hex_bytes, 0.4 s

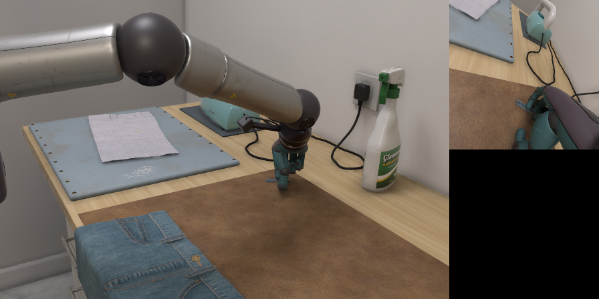R 131 485 997, 0 100 -4, 0 4 100, 24, tips 17 20 107, 16 75 109, 6 44 74, -10 40 66, -21 39 59. Camera 487, 1 37 93, 100 -1 0

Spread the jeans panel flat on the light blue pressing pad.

AA96776647FD7FA745C048008008008097E57EF800800800800800800800800800
